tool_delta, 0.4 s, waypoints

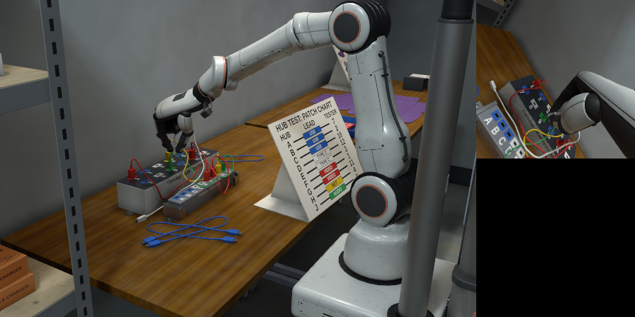R -184 511 1435, -6 95 31, -97 -12 20, 0, tips 18 52 176, 23 76 178, 10 64 89, -14 61 80, -32 60 72. Base. Camera 1560, 0 36 93, 100 -1 0

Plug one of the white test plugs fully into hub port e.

R502492522499500500500t502515495i502486494m500500500r500500500l500500500 B500500500
